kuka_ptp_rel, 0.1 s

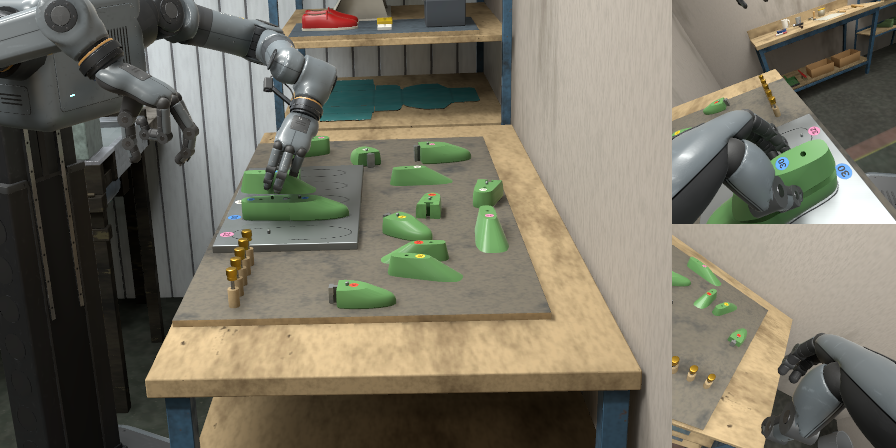R joints 25 85 -11 119 83 -67 18, 560 -319 289, 1 0 -100, 93 36 1, 55, tips 17 10 124, 27 82 125, 6 82 124, -13 41 66. L joints 14 72 -26 129 96 -59 -11, 408 153 102, -31 -17 -94, -49 87 0, 37, tips 17 -19 123, 26 -71 125, 6 -74 124, -13 -42 57. Torso joints 716. Base. Camera 1510 -1319 634, -52 79 -32, 84 53 -4

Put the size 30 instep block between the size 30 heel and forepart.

R: GRIP(54.9)
L: PTP_REL {A1 -0.05, A2 -0.11, A3 -0.15, A4 -0.07, A5 -0.17, A6 0.08, A7 -0.06}
L: GRIP(22.7)
